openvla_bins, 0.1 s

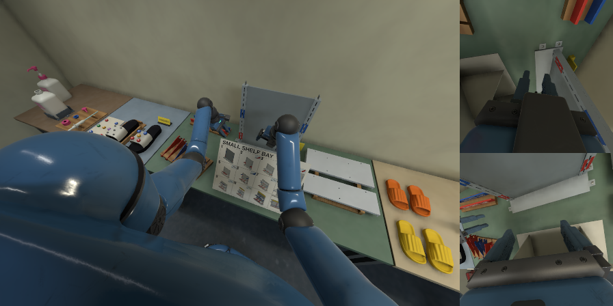R 184 -50 744, -5 20 98, 88 46 -5, 94. L -25 -118 920, 44 53 73, 52 -81 27, 28. Base. Camera 807, 0 -62 -78

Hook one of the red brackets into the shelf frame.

128 128 128 128 128 128 255 128 128 128 128 128 128 77 136 127 130
